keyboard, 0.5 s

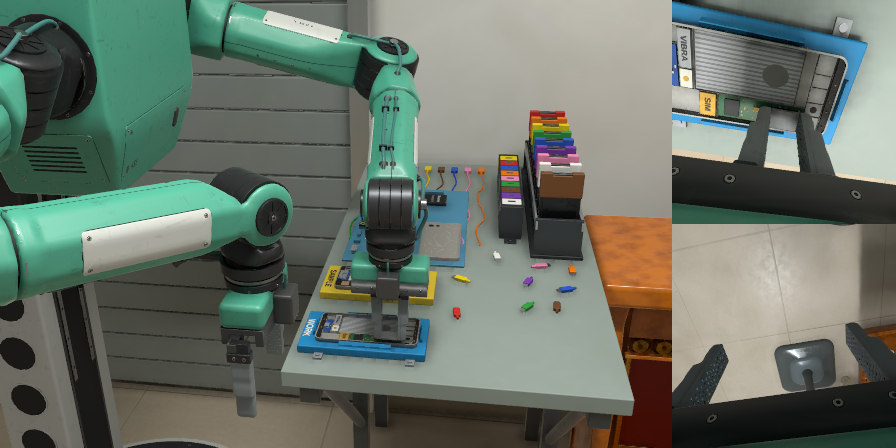R -101 518 732, 0 100 0, 18 0 98, 110. L 64 630 995, 0 100 1, 99 0 -17, 25. Base. Camera 666, -1 41 91, 100 3 0

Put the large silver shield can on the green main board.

L> a1 f4 x2
